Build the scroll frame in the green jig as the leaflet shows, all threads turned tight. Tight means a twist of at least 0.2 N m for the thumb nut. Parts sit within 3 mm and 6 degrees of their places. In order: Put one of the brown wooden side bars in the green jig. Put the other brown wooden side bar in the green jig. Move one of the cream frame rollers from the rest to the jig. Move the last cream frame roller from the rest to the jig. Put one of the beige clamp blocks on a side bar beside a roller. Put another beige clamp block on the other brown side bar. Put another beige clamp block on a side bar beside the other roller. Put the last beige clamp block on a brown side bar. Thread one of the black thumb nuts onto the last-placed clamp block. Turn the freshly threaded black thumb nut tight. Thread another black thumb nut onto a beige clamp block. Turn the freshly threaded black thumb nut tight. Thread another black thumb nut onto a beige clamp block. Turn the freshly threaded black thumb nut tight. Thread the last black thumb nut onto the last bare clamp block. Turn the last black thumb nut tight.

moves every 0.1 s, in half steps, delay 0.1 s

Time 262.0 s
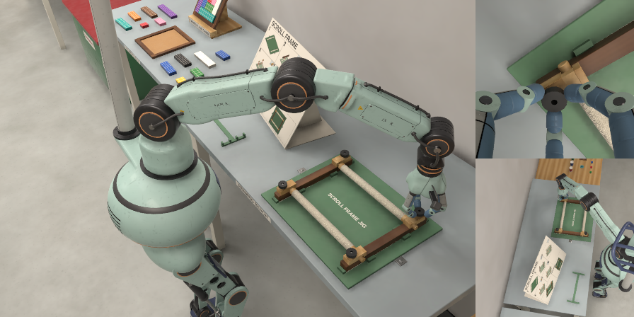C540 R598739469500600500414499551024t500479646i517510645m483509645e520649489

Ri503501501m497502501
R500502500500500500500t500501500i499499500m501499500
Rt500506498i493496497m507496497
R500500500t500505500i496498500m504498500
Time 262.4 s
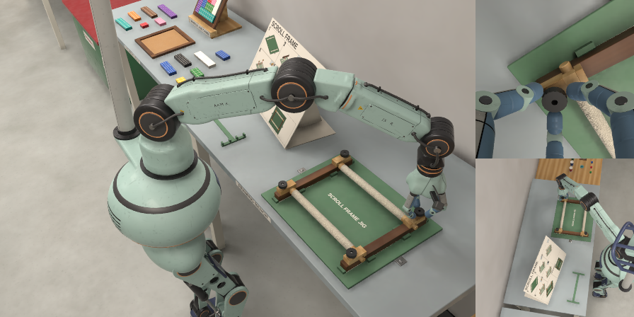C540 R599739469500600501413500549028t500478647i519511646m481511646e520649489

Rt500502499i498499499m502499499
Rt500504498i494496497m505497498
Rt500507496i490494495m509495495
R500500500500524500500
R500498500500568500500t500508497m509495496
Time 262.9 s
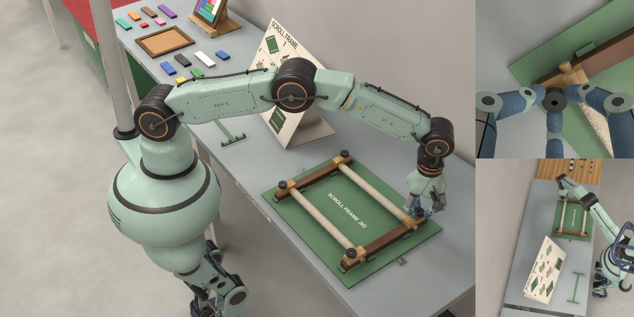C540 R599740469500600501414500551021t500481645i516509645m485509645e520649489

R500498500500600500500i490495495
R500500500500610500500t500508497i489494495m509494496
R500500500500610500500t500509496i487493494m510493495
R500500500500612502500t500510496i487493493m511492494
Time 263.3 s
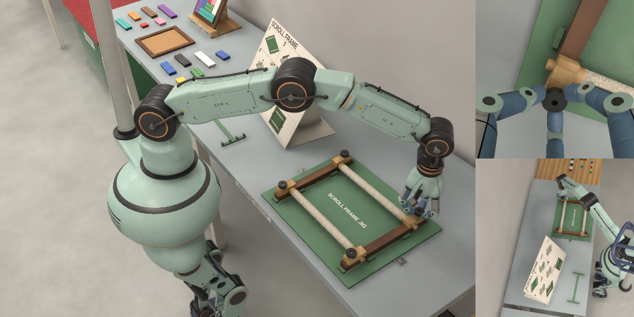C540 R599740469500600501469500595020t500481646i516509645m485509645e519649489

R500500500500612502500
R500500500500610500500
R500498500500610500500
R500498500500610500500
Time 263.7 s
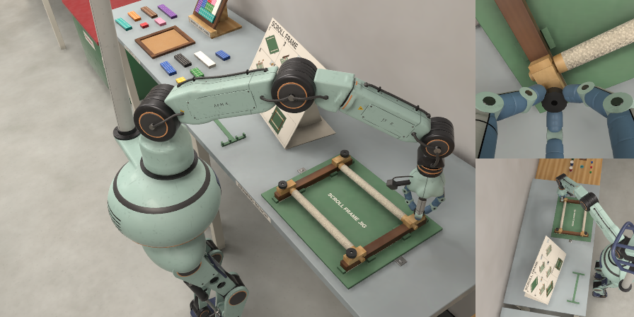C540 R599740469500600500549500587020t500481646i516509645m485509645e520649489

R500500500500612500500
R500500500500612500500
R500500500500610500500
R500500500500610500500
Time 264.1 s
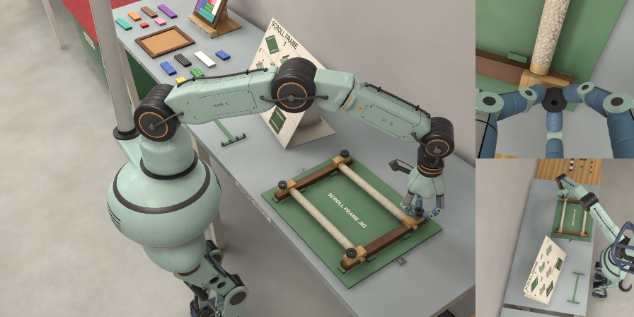C540 R599740469500600500597500522020t500481646i516509645m485509645e520649489

R500498502500612500500
R500498502500612500500
R500500500500612500500
R500500500500612500500
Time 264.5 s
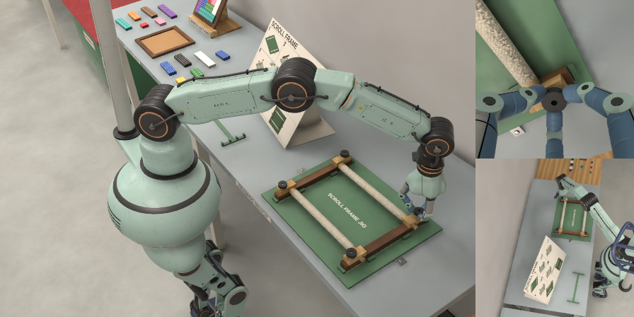C540 R599740469500600500582500443020t500481646i516509645m485509645e520649489

R500500500500610500500
R500500500500612500500
R500498500500612500500
R500498500500612500500
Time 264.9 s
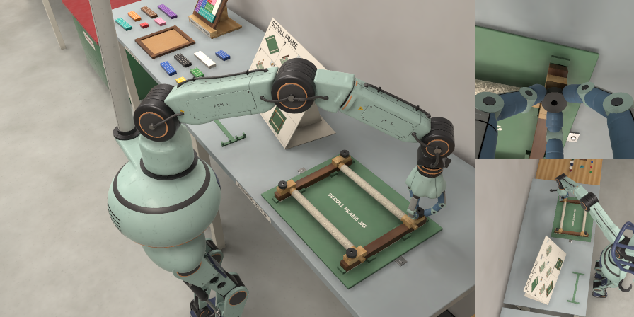C540 R598740469499600500514500401020t500481646i516509645m485509645e520649489

R500500500500612500500
R502500500500610500500
R502500500498610500500
R500498500498610500500
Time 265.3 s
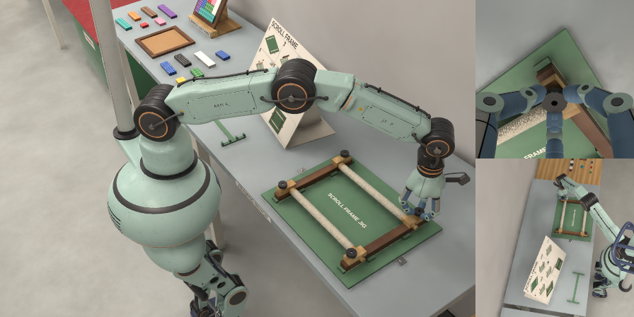C540 R598740469499600501437500422020t500482646i515509645m485509645e520649489

R500498500500612500500
R500500500500610500500
R500500500500586500500
R500500500500544500500
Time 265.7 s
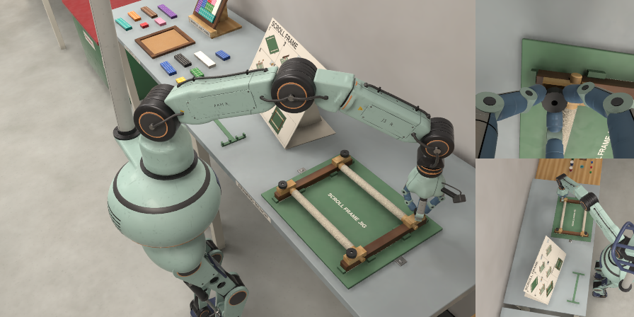C540 R598740469500600501400500492020t500482646i516509645m485509645e520649489

R500500500500512500500
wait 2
Rt500505498i493497497m506496497
Rt500501500i499500500m501500500
Rt500498500i502501500m498501500
hold
R500500500
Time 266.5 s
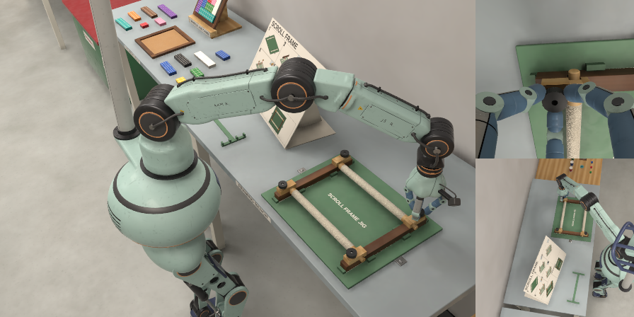C540 R599740469500600501400500503023t500480646i517510646m483510646e519649489

hold
R500500500500476500500t500498500i501501500m498501500
R500498500500432500500
R500498500500400500500
R500498500500390500500t500498500i502501500m498501500
